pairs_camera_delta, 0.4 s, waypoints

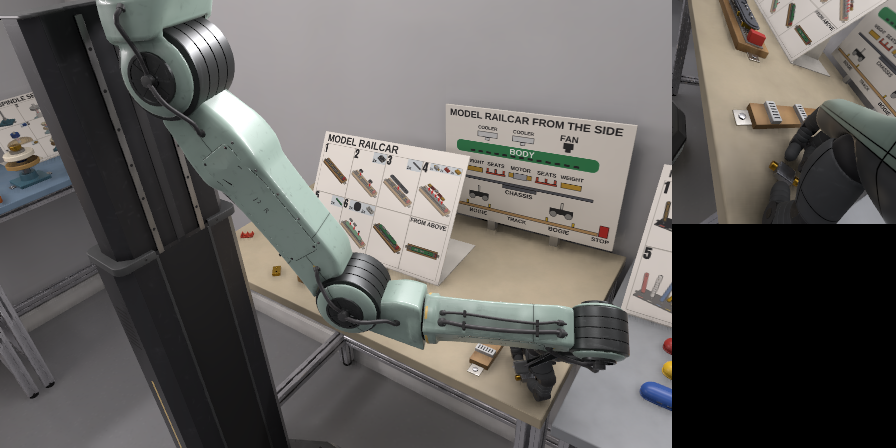R 344 277 888, 11 84 53, -11 -52 85, 17, tips 22 31 129, 23 81 130, 8 53 90, -13 49 80. Base. Camera 723, -12 -86 -51

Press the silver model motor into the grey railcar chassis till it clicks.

position x=+0 y=+0 z=+0 rotation rx=+0.0 ry=+0.1 rz=-0.1 grip=-7 thumb thumb_x=+0 thumb_y=+5 thumb_z=+0 index index_x=+0 index_y=-5 index_z=+0 middle middle_x=+0 middle_y=+0 middle_z=-1 ring ring_x=+0 ring_y=+0 ring_z=+0 | base forward=+0 left=+0 turn_left=+0.0
